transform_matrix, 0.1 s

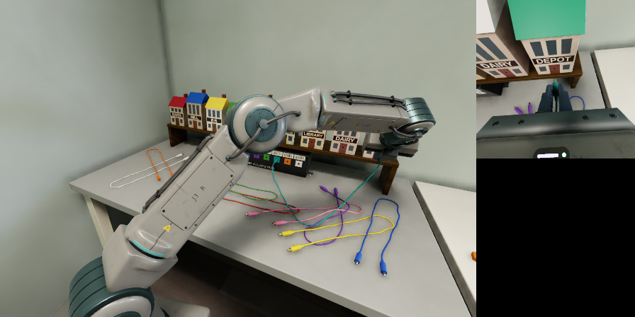R 563 -557 159, 69 -17 -70, -24 -97 1, 10. Base. Camera -112 -253 430, 88 19 -43, 21 -98 1
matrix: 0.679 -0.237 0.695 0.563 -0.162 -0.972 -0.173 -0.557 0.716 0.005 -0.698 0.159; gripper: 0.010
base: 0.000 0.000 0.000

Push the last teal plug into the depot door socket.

matrix: 0.680 -0.235 0.695 0.563 -0.161 -0.972 -0.172 -0.557 0.716 0.005 -0.698 0.159; gripper: 0.000
